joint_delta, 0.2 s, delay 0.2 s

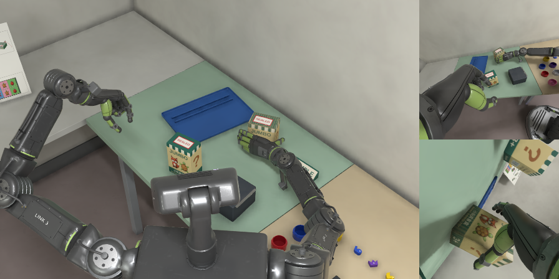R joints 56 19 -54 49 110 -15 -145, 769 -124 72, 97 -6 -24, 4 100 -6, 96, tips 15 -27 114, 21 120 115, 4 121 116, -12 121 112, -28 118 91. L joints 112 64 -73 90 118 -86 15, 447 267 407, -17 -35 -92, -88 47 -2, 19, tips 15 -23 124, 15 -71 125, 7 -43 74, -10 -40 66, -21 -39 59. Torso joints 363. Base. Camera -631 -98 1396, 72 8 -69, 10 -100 -2

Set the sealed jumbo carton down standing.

R514546413575459555622500t500500500i500500500m500500500r500500500l500500500 Lt500500500i500500500m500500500r500500500l500500500 B500500500
